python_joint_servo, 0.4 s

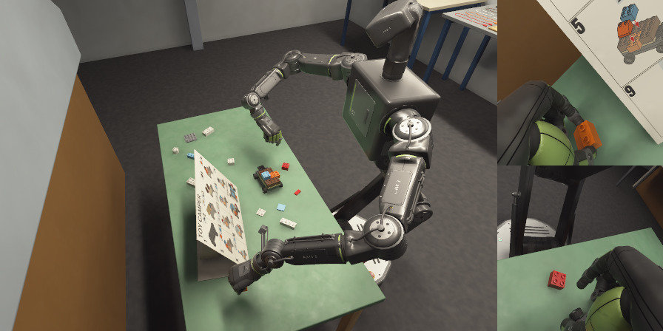R joints 70 56 -89 95 114 -83 -104, 368 -241 875, 0 0 -100, -74 67 0, 26, tips 15 19 125, 15 75 125, 6 44 74, -10 40 66, -22 39 60. L joints 64 55 -89 72 61 -32 32, 583 387 809, 0 0 -100, -100 1 0, 13, tips 15 -27 124, 15 -68 125, 7 -43 68, -9 -40 60, -21 -39 55. Torso joints 456. Base. Camera 567 828 1773, -5 -72 -69, -99 12 -5
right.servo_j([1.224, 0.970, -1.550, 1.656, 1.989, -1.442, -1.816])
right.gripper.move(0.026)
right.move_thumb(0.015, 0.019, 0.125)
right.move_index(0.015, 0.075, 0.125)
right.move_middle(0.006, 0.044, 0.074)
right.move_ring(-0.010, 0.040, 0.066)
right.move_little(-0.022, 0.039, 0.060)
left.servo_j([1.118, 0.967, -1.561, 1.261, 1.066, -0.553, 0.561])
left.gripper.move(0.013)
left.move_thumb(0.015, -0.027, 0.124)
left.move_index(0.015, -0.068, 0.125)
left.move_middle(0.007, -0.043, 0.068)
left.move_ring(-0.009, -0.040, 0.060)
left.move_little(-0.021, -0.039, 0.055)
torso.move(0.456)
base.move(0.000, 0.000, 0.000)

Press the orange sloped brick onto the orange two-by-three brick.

right.servo_j([1.224, 0.967, -1.550, 1.651, 1.989, -1.443, -1.818])
left.servo_j([1.141, 1.210, -1.513, 1.658, 0.932, -0.707, 0.765])
left.gripper.move(0.000)
left.move_thumb(0.017, -0.051, 0.116)
left.move_index(0.019, -0.045, 0.117)
left.move_middle(0.007, -0.043, 0.065)
left.move_ring(-0.009, -0.041, 0.057)
left.move_little(-0.021, -0.040, 0.053)
